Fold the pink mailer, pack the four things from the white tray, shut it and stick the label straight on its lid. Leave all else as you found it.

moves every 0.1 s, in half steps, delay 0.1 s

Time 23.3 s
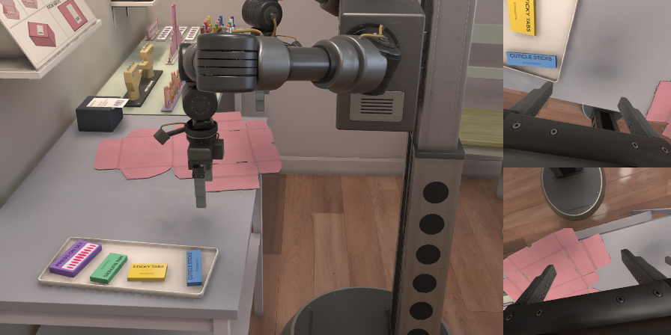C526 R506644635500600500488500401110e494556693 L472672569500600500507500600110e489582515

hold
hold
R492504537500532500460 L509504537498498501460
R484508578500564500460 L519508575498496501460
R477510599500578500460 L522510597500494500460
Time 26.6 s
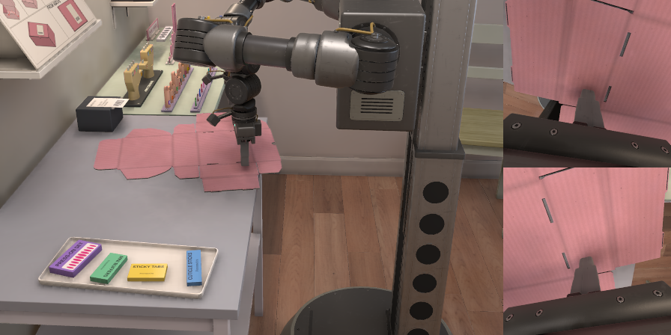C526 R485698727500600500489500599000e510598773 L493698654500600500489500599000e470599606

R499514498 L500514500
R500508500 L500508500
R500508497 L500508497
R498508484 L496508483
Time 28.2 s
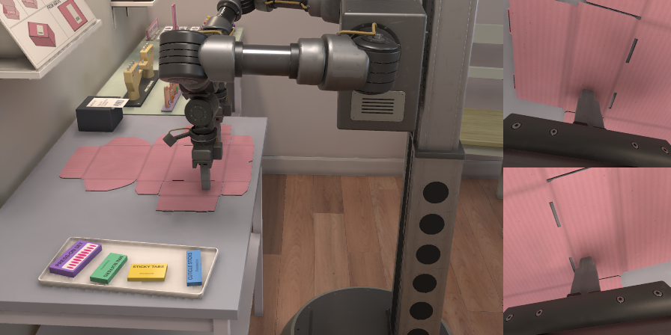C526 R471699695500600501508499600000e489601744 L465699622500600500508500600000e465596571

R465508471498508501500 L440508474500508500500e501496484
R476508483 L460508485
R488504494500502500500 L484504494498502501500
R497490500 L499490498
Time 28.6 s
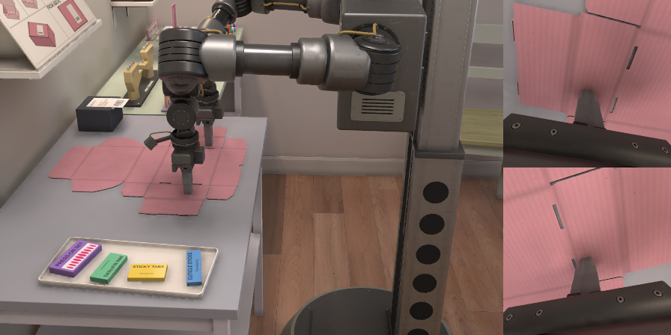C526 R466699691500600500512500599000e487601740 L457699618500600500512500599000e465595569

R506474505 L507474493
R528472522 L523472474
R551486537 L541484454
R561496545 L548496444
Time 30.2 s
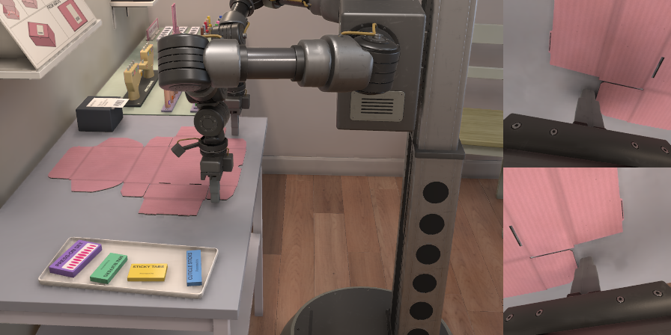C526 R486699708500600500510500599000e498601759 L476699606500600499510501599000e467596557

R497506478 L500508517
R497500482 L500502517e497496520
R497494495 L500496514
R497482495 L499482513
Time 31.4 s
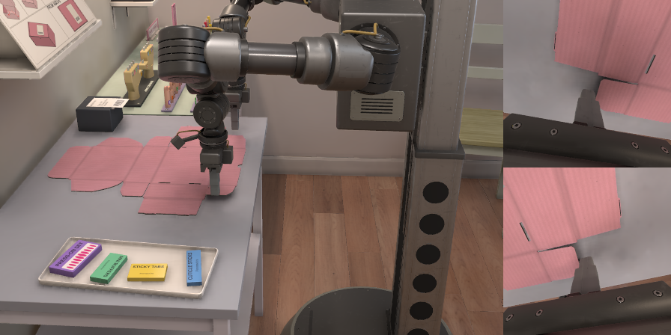C526 R485696707500600500510500599000e498599759 L476696606500600499510501599000e467594556

R497508475 L500508524
R497476475 L504476527
R499458474 L506456525e501462522
R497450461 L506450540e501456529
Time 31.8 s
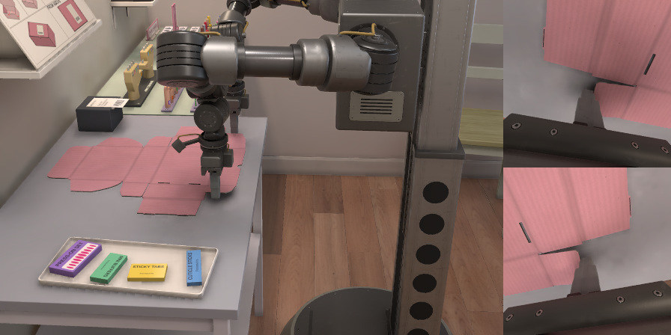C526 R485692703500600502510498599000e495597755 L476692610499600498510502599000e466591561

R496456449497500500510 L505456553504500499510e502464540
R494466436 L506468564
R492482430496500501530 L507482571503500498530
R493498441 L506498560
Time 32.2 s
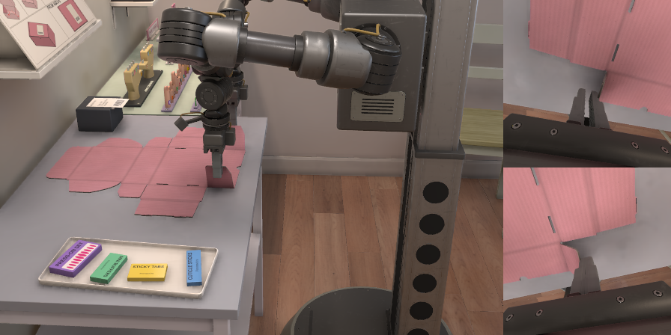C526 R484686692500600500510499599013e491592746 L477686621500600499510501599023e466586571

R495506455500500500540 L505504548501500502532
R498518467500500500527 L506518533
R498530477498500501533 L503530522501500502531
R498540487 L501540512
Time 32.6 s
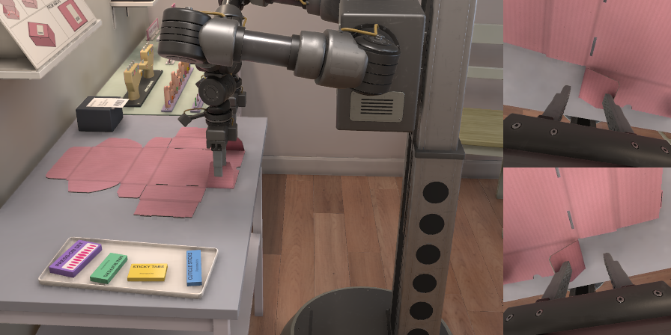C526 R483690684500600500510500599074e487595739 L478691629499600499510501599075e466589579

R498542497500500500512 L498542504500500500511
R500534503 L499534498
R501518504500500500470 L499518496500500500470
R504478512e506476508 L501478487
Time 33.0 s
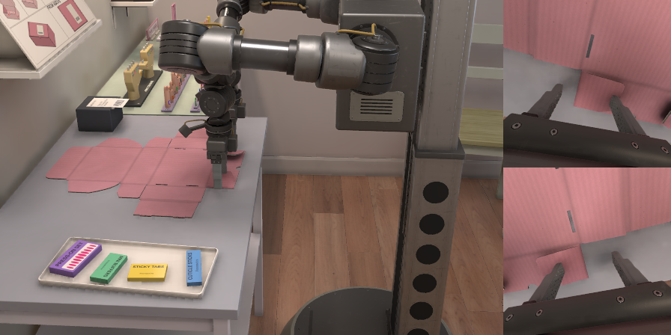C526 R483696684500600500510500599080e486601739 L478696629500600500510500599080e465594580

R502442520500500500460 L499442478500500500460
R506440533500500500460 L497440468500500500460
R508462546500500500460 L497462451500500500460
R507488571500500500460 L492488430500500500460e507480431
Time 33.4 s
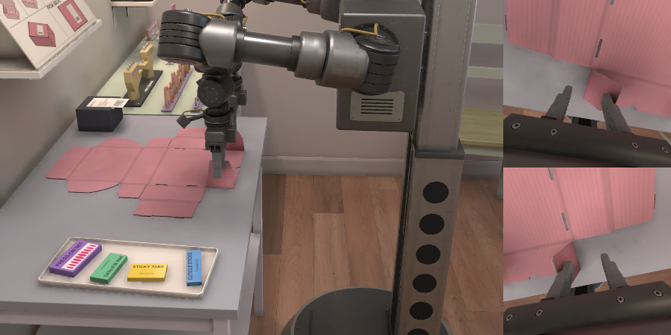C526 R484686693500600500510500599024e490592746 L477686621500600500510500599029e466586571

R501500590500500500468 L483500411500500500464
R483508583 L467508423
R458512562 L446512448
R428518537502500499500 L421518478
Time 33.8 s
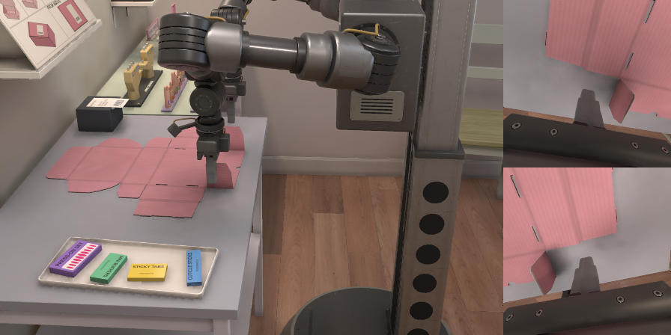C526 R480687707500600499510501599000e498593760 L471687607500600500510500599000e468586555

R405522521 L401522499
R393522512e473508463 L394522509
R395520511e470510455 L395520511
R394518509e468510449 L395520511
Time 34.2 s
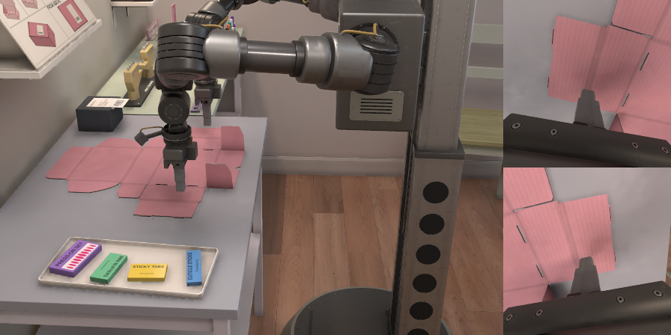C526 R456692711501600500510500599000e494595753 L446692608500600500510500599000e467590559

R397520510 L398520511
R393520508 L393520512
R400520507 L400520512e493524569
R436512504 L437512508
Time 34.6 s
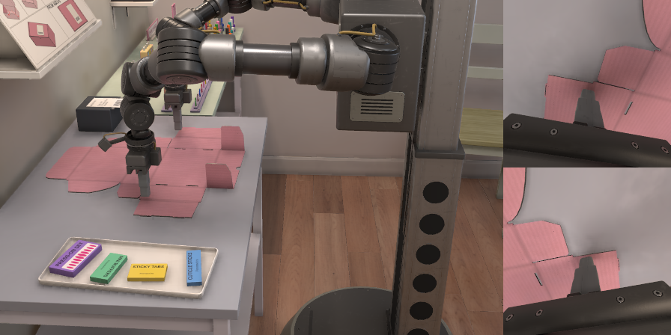C526 R435696713501600500510500599000e486600738 L425696610500600500510500599000e465596571

R477502502
hold
hold
hold
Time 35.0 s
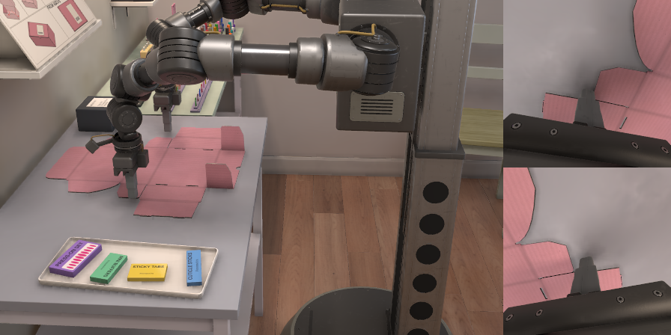C526 R435696713500600500510500599000e485601736 L425696610500600500510500599000e465596574

L498500501
R499502498 L498500501
L498500501
R500500500
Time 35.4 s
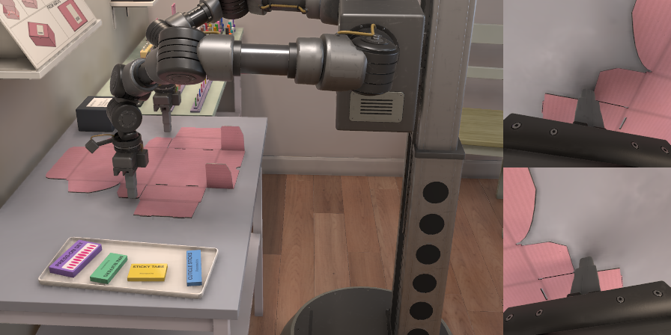C526 R434696713500600500510500599000e485601736 L424696611500600500510500599000e465597574

hold
hold
hold
R501502492500502500500 L494500495500502500500
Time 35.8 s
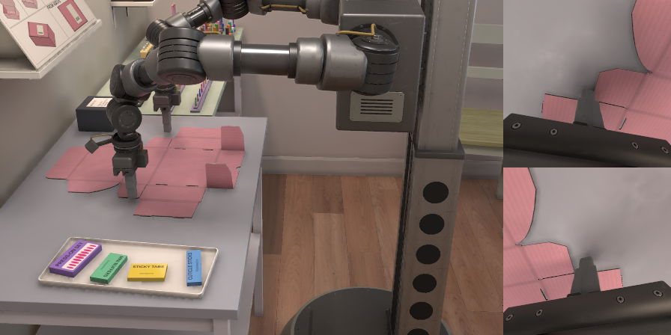C526 R434697713500600500510500599000e485601735 L424697611500600500510500599000e465597574

R502506486500504500500 L487504489500504500500
R501514487 L490514493e497520500
R500520490 L497522502e497528502
R498516487 L502518513e497520510
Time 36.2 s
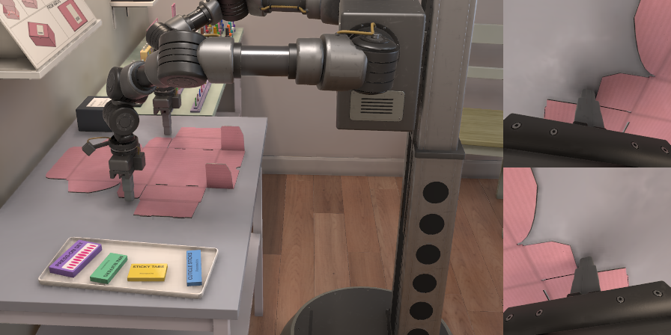C526 R434699711500600500512500599000e485603734 L422699609500600500512500599000e465600575

R499508481 L504506519e500510514
R497500482 L503500518
R497496490 L500496507500500500500
R499482491 L500482507
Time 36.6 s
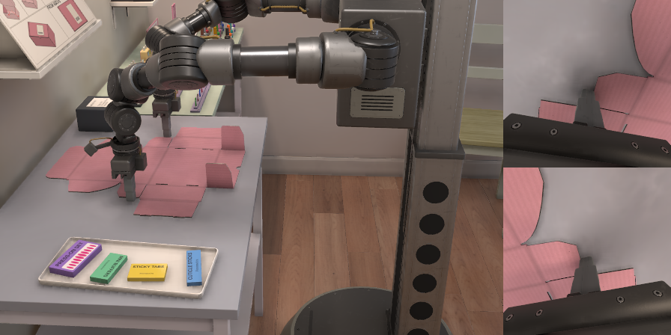C526 R434699709500600501512499599000e484603731 L423699612500600499512501599000e465601577

R499464488 L501464512
R499452481 L503452518
R499454481 L504454519
R500472503 L500472497
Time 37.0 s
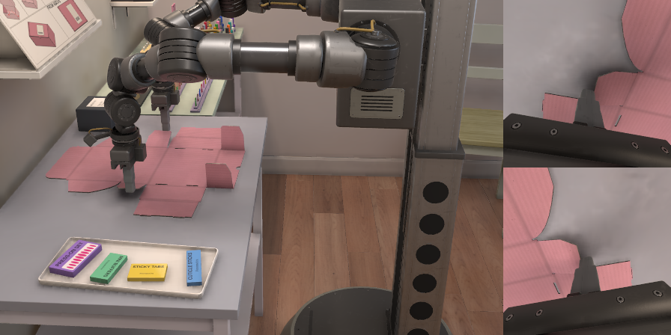C526 R434691707500600501512499599000e484597731 L423691613499600499512501599000e465595577

R503498528 L496498471
R502534530 L495534469
R503556510 L497556490
R499542488 L501542512
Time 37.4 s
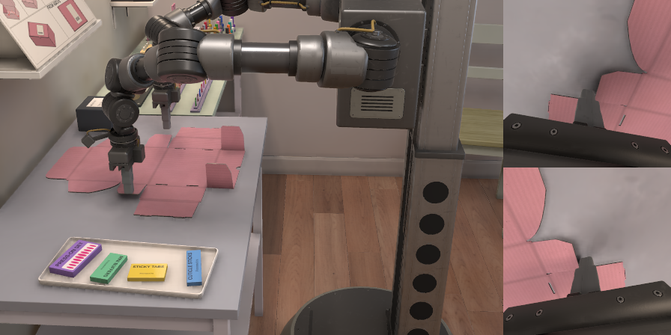C526 R434697711500600500512500599000e485601734 L422696609500600500512500599000e465599574

R495508476 L501506526
R497474472 L504474527
R499456474 L506456525
R498450462 L508450539
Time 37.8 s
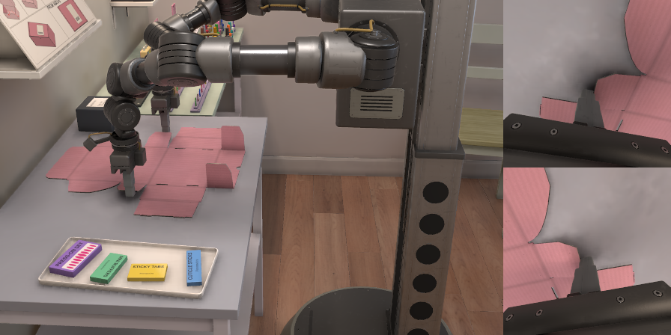C526 R434694707500600501512499599000e484599731 L423693613499600499512501599000e465597577

R496454449498500501510 L507454551502500499510
R492468437 L508468563
R492484430497500500530 L508484570502502499530
R491498443 L506498560
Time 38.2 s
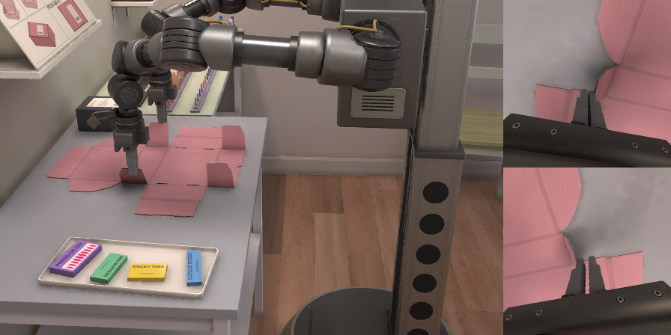C526 R433686696500600501512499599021e482595724 L424686625500600499512501599016e465594586

R494504453500500500533 L504504547500500500539
R497518465 L507518534
R498530477498500501531 L505530524501500502531
R497538490 L500540510
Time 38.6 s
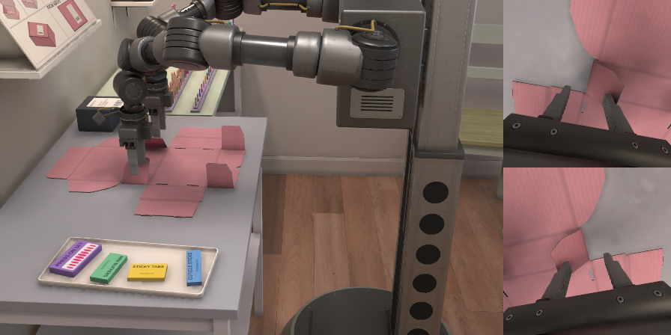C526 R432690688500600500512500599068e481598717 L425689632500600499512501599069e466597593

R498542497500500500511 L500542503500500500511
R500536503 L500536497
R502518503500500500470 L500520497500500500470
R503476510 L499476488
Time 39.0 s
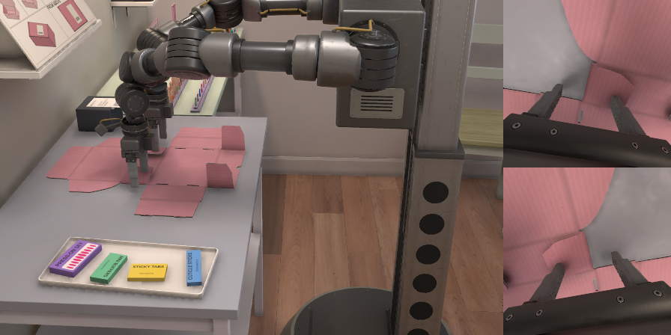C526 R431696688500600500512500599079e481603716 L425696633500600499512501599080e466602594

R502440520500500500460 L498440480500500500460
R506438535500500500460 L496438466500500500460
R511456539500504500460 L500456458500494500466
R519450530500530500472 L515446470500464500500e500456448
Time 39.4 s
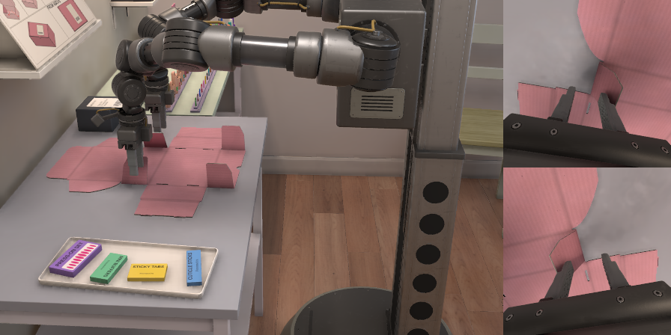C526 R433686694500600500513500599034e482595723 L425685626500600499511501599025e465594586

R531434510500556500540e517444542 L534428488500434500540e505446455
R554440496500570500540e519436538 L550440511500418500540e506458474
R573460489500572500540e521446539 L555468529500414500540e505474497
R586488486499572498540e517474542 L557498543499414498540e503494515
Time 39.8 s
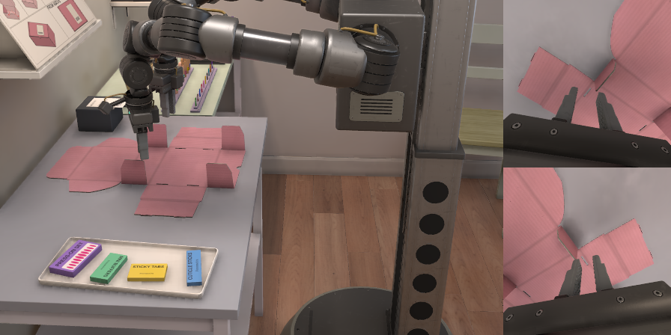C526 R443674694499600500556500583034e486584733 L434674628499600500458500591047e466585580

R589504483499570498540e515492538 L552510549499414498540e501502522
R592508481499570498540e512492531 L554516552502414499535e501506526
R597508480499572498535e510496525 L558514550502414499500e503504528
R595506479500572500500e507504520 L558510547500414500500e503506532
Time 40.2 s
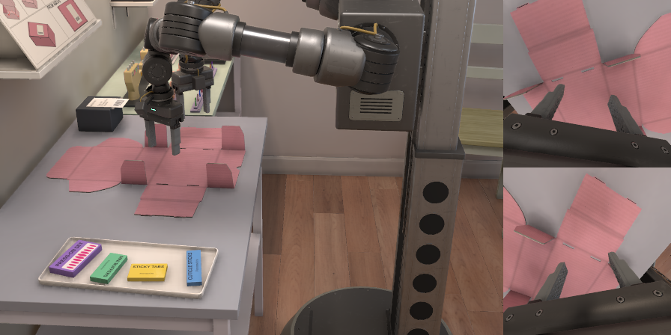C526 R462675691500600500590501544084e489582740 L445677638500600500413500549089e467586585

R595508479500572500500e504498509 L554510548500420500500e502514530
R595508482499570498500e503488498 L532506531500450500500
R589508483500566497500e499492496 L513504511
R555504488500544497500
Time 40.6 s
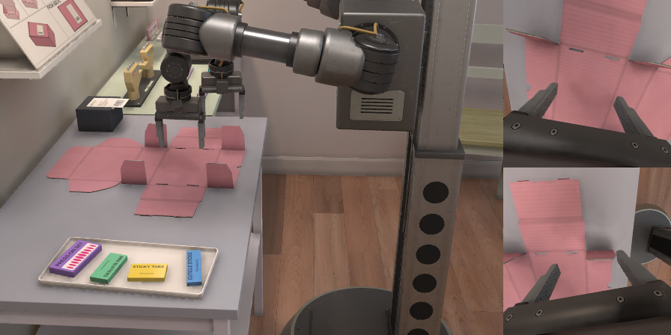C526 R482677687499600500600501495095e490581741 L452678645500600499401500512095e467588590

R520500493 L500500497502500499500
hold
hold
hold
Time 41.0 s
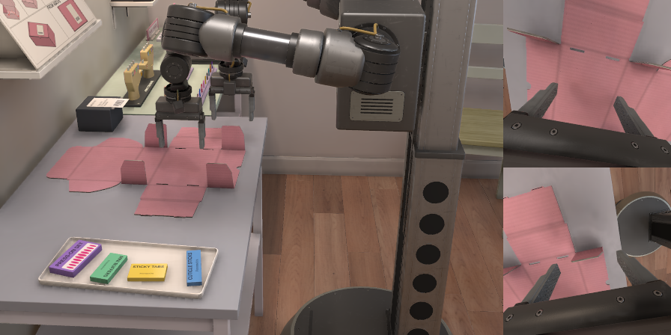C526 R484677686500600500599500488095e490581741 L452678645500600500401500512095e467588589

hold
R502500499
R502498499 L500498497
R502498499
hold
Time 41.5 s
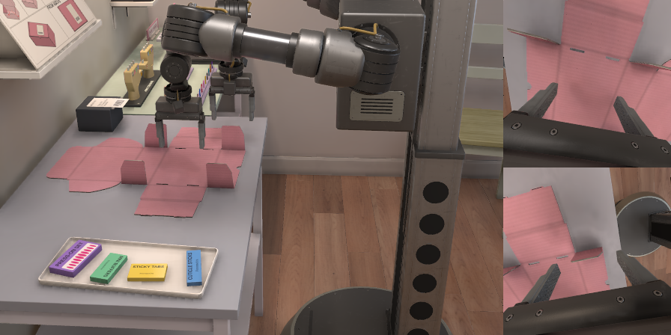C526 R485676686500600500599500488095e490581740 L453678644500600500401500512095e467588589

hold
hold
R500522497 L504538527
R502542496 L508574549
R502554496 L506588540
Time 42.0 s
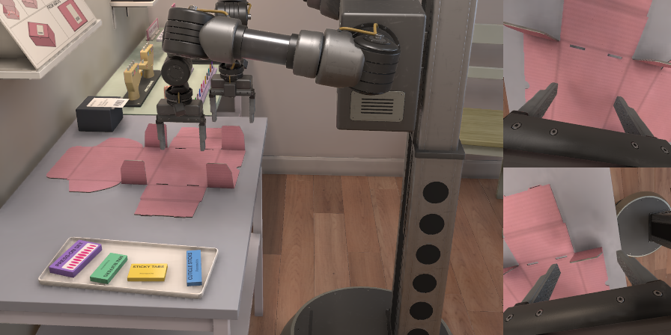C526 R485681685500600500599500488095e489585740 L453686649501600500401501512095e467593595

R499552496 L502576516
R501550494 L500554500
R503546493 L500534497
R502530496 L500522500
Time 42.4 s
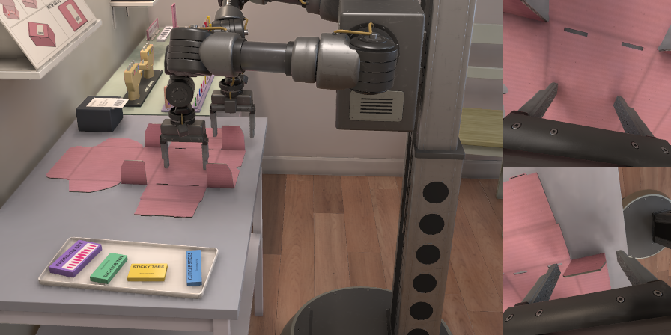C526 R485691684500600500599500488095e487594738 L453698651501600500401501512095e467602598

R499512498 L503520500
R487500502 L503520500
R475496503 L503524500
R472486505
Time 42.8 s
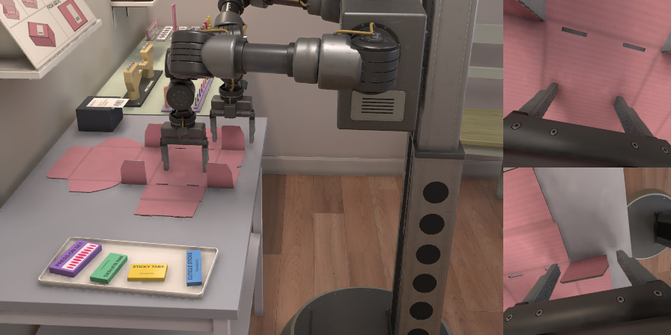C526 R483692684500600500599500488095e486595738 L453699651500600500401500512095e467603598

R472474505e505470507
R472464505
R467462506
R456464507
